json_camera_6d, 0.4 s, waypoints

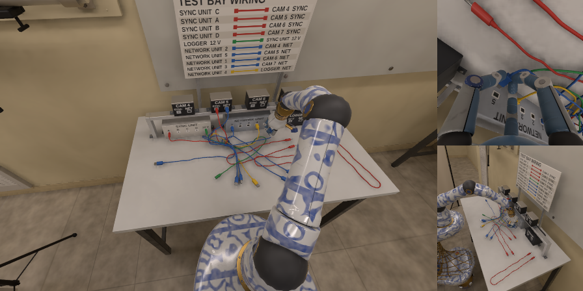R 275 -73 946, -4 42 90, -94 29 -18, 8, tips 0 -16 147, 7 7 144, -5 9 144. Base. Head -8 50. Camera 1524, 0 -64 -77
{"arm": {"position": [0.275, -0.073, 0.946], "rotation": [0.340, 0.857, -0.388, -0.940, 0.293, -0.176], "gripper": 0.008, "thumb": [0.000, -0.016, 0.147], "index": [0.007, 0.007, 0.144], "middle": [-0.005, 0.009, 0.144]}, "base": [0.000, 0.000, 0.000], "head": [-0.140, 0.872]}

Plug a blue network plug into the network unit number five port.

{"arm": {"position": [0.271, -0.077, 0.947], "rotation": [0.340, 0.851, -0.400, -0.940, 0.291, -0.180], "gripper": 0.008, "thumb": [0.000, 0.007, 0.134], "index": [-0.011, -0.007, 0.129], "middle": [0.013, -0.007, 0.129]}, "base": [0.000, 0.000, 0.000], "head": [-0.140, 0.872]}
